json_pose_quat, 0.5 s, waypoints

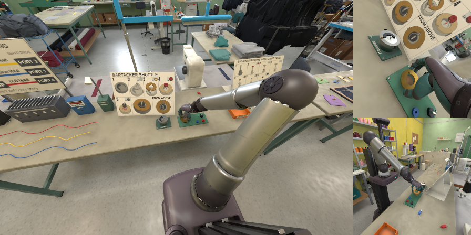R 508 -24 41, 0 0 -100, 88 47 0, 59, tips 15 9 124, 24 82 125, 6 83 125, -10 40 59, -21 39 53. Camera 17 137 675, 62 -13 -78, -21 -98 0
{"arm": {"position": [0.508, -0.024, 0.041], "rotation": [0.000, 0.516, 0.857, 0.001], "gripper": 0.059, "thumb": [0.015, 0.009, 0.124], "index": [0.024, 0.082, 0.125], "middle": [0.006, 0.083, 0.125], "ring": [-0.010, 0.040, 0.059], "little": [-0.021, 0.039, 0.053]}}

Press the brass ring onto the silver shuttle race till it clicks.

{"arm": {"position": [0.511, 0.019, 0.079], "rotation": [0.001, 0.652, 0.758, -0.002], "gripper": 0.044, "thumb": [0.017, 0.043, 0.118], "index": [0.023, 0.065, 0.123], "middle": [0.006, 0.066, 0.122], "ring": [-0.010, 0.041, 0.058], "little": [-0.021, 0.040, 0.052]}}
